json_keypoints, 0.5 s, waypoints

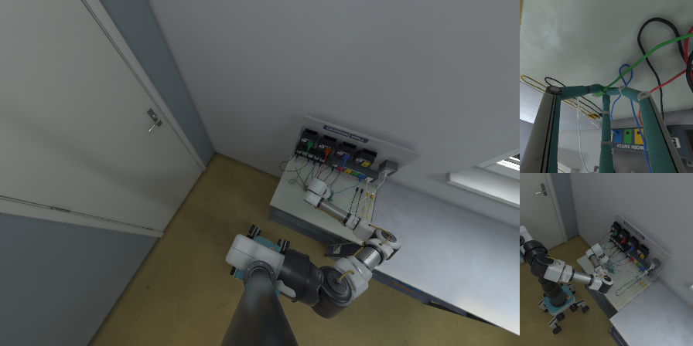R 526 -257 823, 24 -46 -85, 94 33 8, 4, tips 0 -15 197, 1 4 199, -5 2 201. Base. Camera 37 18 1942, 38 18 -91, 41 -91 0
{"arm": {"points": [497.4, -201.7, 925.9, 514.9, -260.9, 822.3, 537.0, -253.0, 824.2], "thumb": [0.0, -15.5, 196.6], "index": [0.8, 3.6, 198.9], "middle": [-4.7, 2.4, 200.6]}, "base": [0.0, 0.0, 0.000]}

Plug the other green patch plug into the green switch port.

{"arm": {"points": [479.9, -235.7, 937.7, 489.1, -313.1, 831.5, 567.9, -238.5, 839.7], "thumb": [0.0, 29.1, 174.5], "index": [-52.9, -30.9, 153.9], "middle": [53.3, -30.9, 151.8]}, "base": [0.0, -0.2, -0.001]}
